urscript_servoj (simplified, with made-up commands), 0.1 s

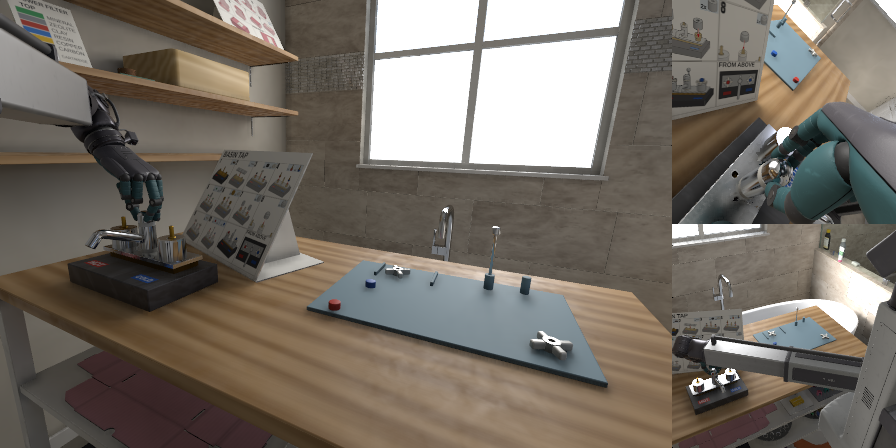R joints -54 90 280 -30 -112 124, 533 516 138, 0 0 -100, 24 -97 0, 20, tips 14 30 121, 24 65 123, 5 64 122, -8 28 65, -17 31 57. Torso joints 705. Base. Camera 201 -141 273, 83 52 -22, 54 -84 3
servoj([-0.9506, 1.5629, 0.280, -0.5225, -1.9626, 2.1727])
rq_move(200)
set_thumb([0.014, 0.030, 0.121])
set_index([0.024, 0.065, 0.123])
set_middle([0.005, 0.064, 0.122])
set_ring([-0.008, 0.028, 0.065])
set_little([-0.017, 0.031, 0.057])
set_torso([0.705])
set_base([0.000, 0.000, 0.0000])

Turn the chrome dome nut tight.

servoj([-0.9503, 1.5636, 0.281, -0.5232, -1.9650, 2.1717])
rq_move(238)
set_thumb([0.016, 0.037, 0.119])
set_index([0.023, 0.061, 0.122])
set_middle([0.005, 0.061, 0.121])
set_ring([-0.008, 0.029, 0.063])
set_little([-0.016, 0.031, 0.057])
set_base([0.000, 0.000, -0.0001])
